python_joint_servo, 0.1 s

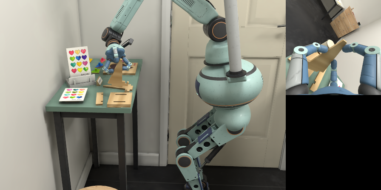R joints -11 36 101 71 77 -78, 396 321 150, -30 89 -33, 84 41 36, 44, tips 0 -25 134, 27 17 133, -27 18 133. Torso joints 220. Camera 124 1626 586, 12 -91 -39, -99 -12 -1
arm.servo_j([-0.189, 0.622, 1.761, 1.248, 1.344, -1.355])
arm.gripper.move(0.044)
arm.move_thumb(0.000, -0.025, 0.134)
arm.move_index(0.027, 0.017, 0.133)
arm.move_middle(-0.027, 0.018, 0.133)
torso.move(0.220)

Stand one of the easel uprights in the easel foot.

arm.servo_j([-0.211, 0.656, 1.795, 1.410, 1.380, -1.352])
arm.gripper.move(0.040)
arm.move_thumb(0.000, -0.020, 0.132)
arm.move_index(0.027, 0.015, 0.133)
arm.move_middle(-0.027, 0.015, 0.133)
